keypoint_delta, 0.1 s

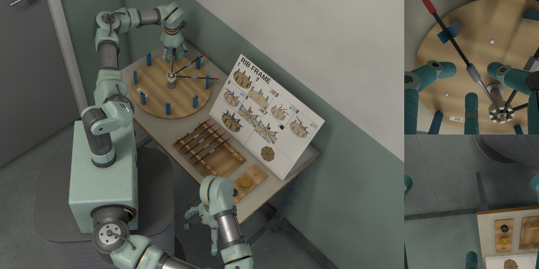R 87 1366 577, 0 100 0, -9 0 100, 142, tips 0 -82 147, 71 41 147, -71 41 147. L -65 1497 1411, 0 100 0, 100 0 -5, 44, tips 0 30 147, 26 -15 147, -26 -15 146. Base. Camera 1592, 4 83 56, 100 -4 0

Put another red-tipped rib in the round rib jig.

R500500500499500500499500500 L510480474504499498495499503t500500500i500500500m500500500 B500500500
